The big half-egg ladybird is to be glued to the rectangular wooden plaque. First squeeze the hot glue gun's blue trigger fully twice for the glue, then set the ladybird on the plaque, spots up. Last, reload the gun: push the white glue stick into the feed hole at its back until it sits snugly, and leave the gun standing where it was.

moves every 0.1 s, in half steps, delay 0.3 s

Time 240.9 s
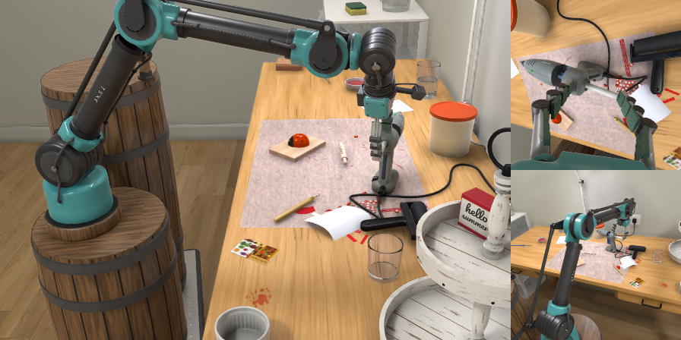C529 R566645543516593534463537415082

hold
R499504502498500499505
hold
hold
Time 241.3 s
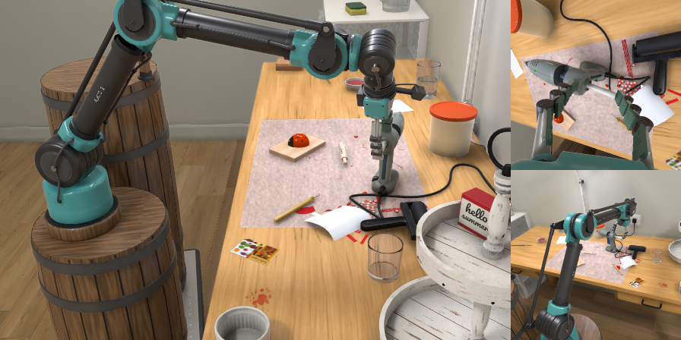C529 R566645543516592536463539416079

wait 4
R499502502499500502510
R499500502499500502508
R497494501
R494486498
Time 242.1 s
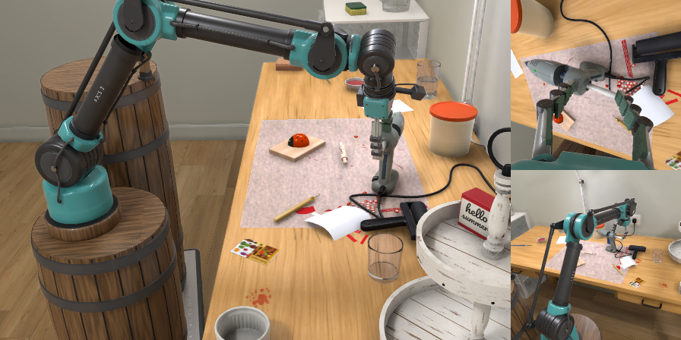C529 R566645543516592536463539416081

R494476498
R496462499
R487444496
R473430491498500499525
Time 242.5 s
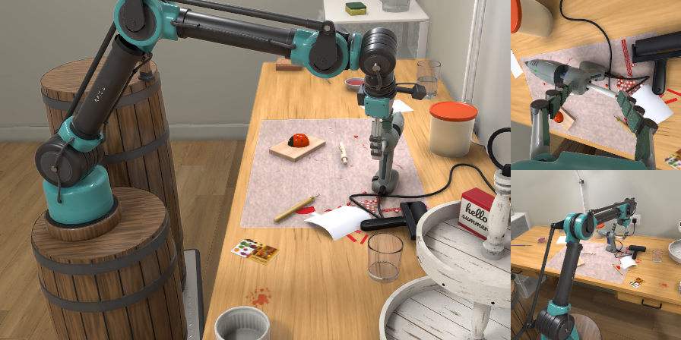C529 R566644543516592535463539416087

R456432486
R449444482
R457460484
R471474491
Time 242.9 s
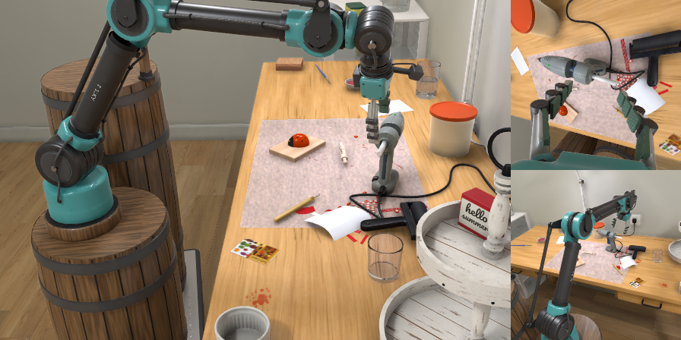C529 R561630541516593534463538415087

R487488496
hold
hold
hold
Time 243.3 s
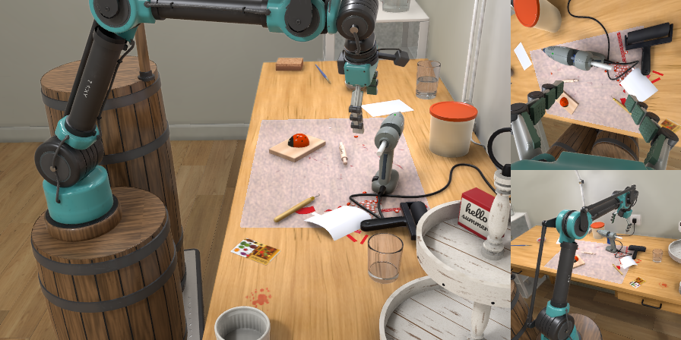C529 R554624538516592535463538415112

hold
hold
hold
hold
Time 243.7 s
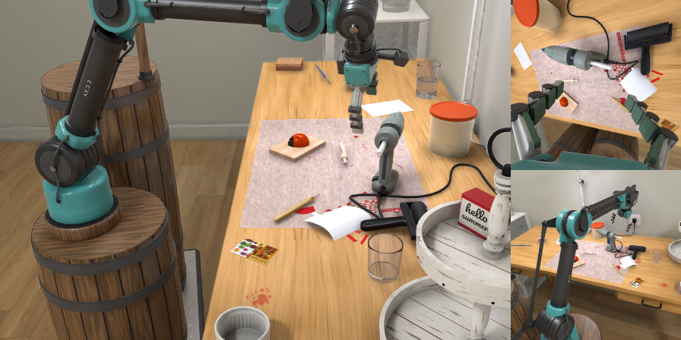C529 R554624538516592535463538415112

hold
hold
hold
hold
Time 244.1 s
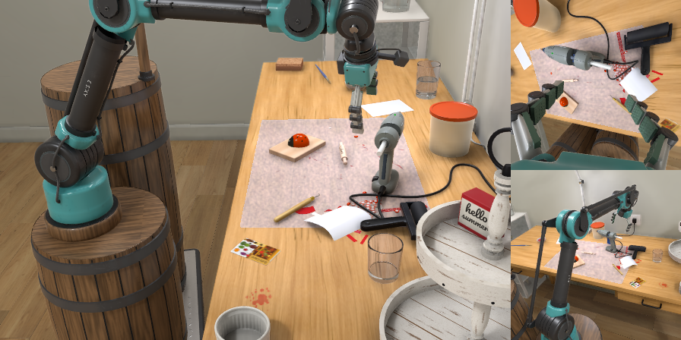C529 R554624538516593535463538415112

done
